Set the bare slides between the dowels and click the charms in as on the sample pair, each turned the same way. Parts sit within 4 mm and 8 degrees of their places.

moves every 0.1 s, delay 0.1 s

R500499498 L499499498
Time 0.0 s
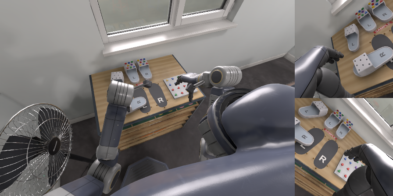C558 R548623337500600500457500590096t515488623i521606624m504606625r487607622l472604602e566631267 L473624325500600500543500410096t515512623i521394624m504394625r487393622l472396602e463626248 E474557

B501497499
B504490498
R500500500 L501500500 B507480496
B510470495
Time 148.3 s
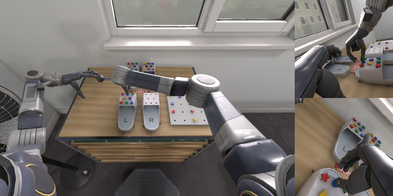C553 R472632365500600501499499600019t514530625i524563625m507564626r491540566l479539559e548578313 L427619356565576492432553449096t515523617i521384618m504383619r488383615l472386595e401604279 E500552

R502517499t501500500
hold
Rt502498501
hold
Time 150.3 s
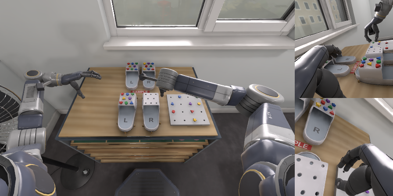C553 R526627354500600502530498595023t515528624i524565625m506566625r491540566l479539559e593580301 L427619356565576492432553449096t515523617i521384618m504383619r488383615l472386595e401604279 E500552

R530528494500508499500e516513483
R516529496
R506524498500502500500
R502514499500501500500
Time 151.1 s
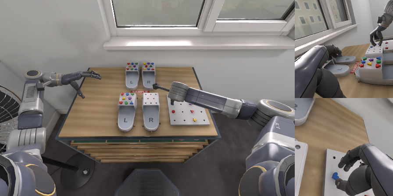C553 R539641351500600501541499591023t515528624i524565625m506566625r491540566l479539559e600587293 L427619356565576492432553449096t515523617i521384618m504383619r488383615l472386595e401604279 E500552

R499512499500499500500
R500513499
R501510500
R500507499
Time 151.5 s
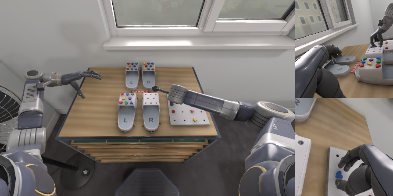C553 R539645351500600501540499592023t515528624i524565625m506566625r491540566l479539559e600589292 L427619356565576492432553449096t515523617i521384618m504383619r488383615l472386595e401604279 E500552

R500505499
R500503499
hold
hold
Rt500504500i500495500m500496500
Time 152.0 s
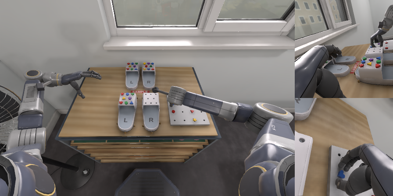C553 R539647351500600501540499592023t515528624i524565625m506566625r491540566l479539559e600590292 L427619356565576492432553449096t515523617i521384618m504383619r488383615l472386595e401604279 E500552

hold
Ri500495500m500496500
Rt501505500i500494500m500496500
Rt501505500i500495500m500496500
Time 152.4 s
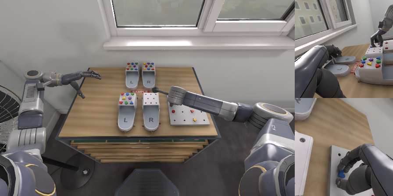C553 R539647351500600501540499592016t514530624i524560626m506562625r491540566l479539559e600590292 L427619356565576492432553449096t515523617i521384618m504383619r488383615l472386595e401604279 E500552

Rt501506500i500494500m500496500
Rt500506499i500499499m500496500
Rt500503499i499498499m501500500
Rt501505498i499498499m500499499r500500499l500500499
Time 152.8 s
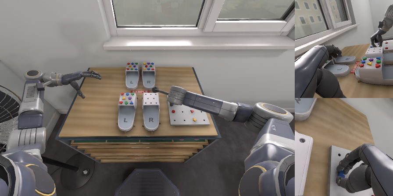C553 R539647351500600501540499592010t515532625i524556626m506558626r491540566l479539559e600590292 L427619356565576492432553449096t515523617i521384618m504383619r488383615l472386595e401604279 E500552

Rr499500498l500500498
R501499499r500500497
R501494499l500500498
R501492500e500494503
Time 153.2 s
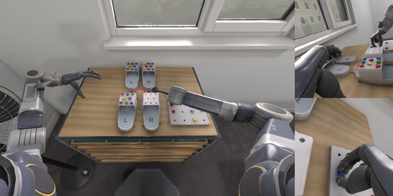C553 R539647351500600501540499592010t515533624i524556626m506559625r490540564l479539557e600590292 L427619356565576492432553449096t515523617i521384618m504383619r488383615l472386595e401604279 E500552

Ri500497499r500501498
hold
hold
R500494499
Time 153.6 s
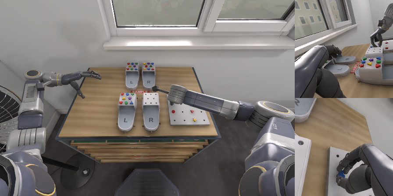C553 R539645351500600501540499592009t515533624i524555625m506559625r490541562l479539556e600589292 L427619356565576492432553449096t515523617i521384618m504383619r488383615l472386595e401604279 E500552

R500488499
R501483499501497500500
R501480499501493500500t499503500m500498499
R500478499500488500500e510484498
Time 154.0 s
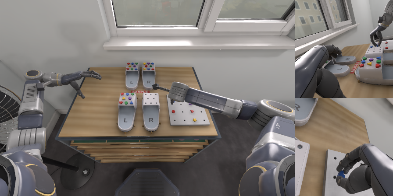C553 R539640351500600502537498593009t515533624i524555625m506559625r490541562l479539556e601587292 L427619356565576492432553449096t515523617i521384618m504383619r488383615l472386595e401604279 E500552

R499479498500484500500
R497480498500482500500
R494481498500482500500
R490483497500483500500
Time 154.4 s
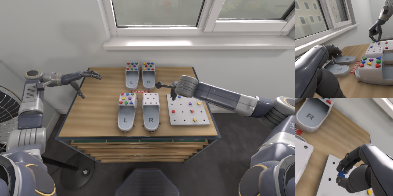C553 R538631351500600502514498599009t514533625i524555625m506559625r490541562l479539556e606581290 L427619356565576492432553449096t515523617i521384618m504383619r488383615l472386595e400604279 E500552

R487485496500483500500e504488500
R484489495500482501500e502489501
R483492495500482501500
R482495495500482500500t501504499i499499500
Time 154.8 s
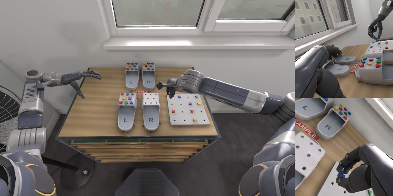C553 R531625349500600502487498599009t514533625i524555625m506559625r490541562l479539556e608575290 L427619356565576492432553449096t515523617i521384618m504383619r488383615l472386595e401604279 E500552

R481497495500482500500
R481498495500483500500
R481499495500483501500
R481499495500482501500e496496505
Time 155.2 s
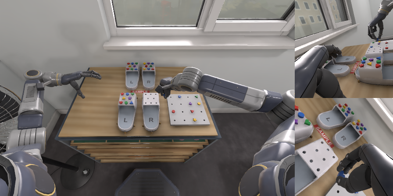C553 R523624348500600501461499592009t515533625i524556626m506559625r490541562l479539556e607574291 L427618356565576492432553449096t515523617i521384618m504383619r488383615l472386595e400604279 E500552

R481499495500482500500
R481500495500482500500
R481500494500483501500
R480501494500487500500
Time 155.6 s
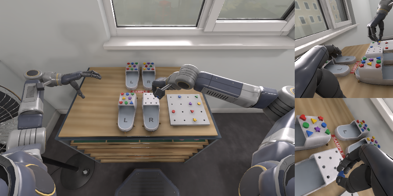C553 R514624346499600501438499578009t515533625i524556626m506559625r490541562l479539556e605573294 L427618356565576492432553449096t515523617i521384618m504383619r488383615l472386595e401604279 E500552

R481503494500491500500
R485506496500495500500e492502507
R491508497e493502505
R497505498
